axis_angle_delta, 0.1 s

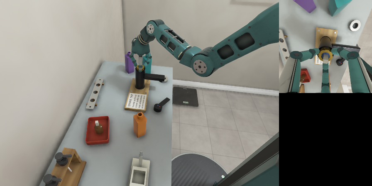R 593 -4 171, 0 0 -100, -97 -23 0, 40, tips 0 -29 152, 24 14 152, -25 14 152. Base. Camera 90 520 713, 48 -50 -72, -71 -71 1

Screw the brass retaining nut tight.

position: -0.1 -0.1 -0.1; rotation: -0.02 0.01 1.00 24.0; gripper: 4.8; thumb: 0.0 -0.5 0.0; index: 0.5 0.3 0.0; middle: -0.4 0.3 0.0
base: 0.0 0.0 0.0
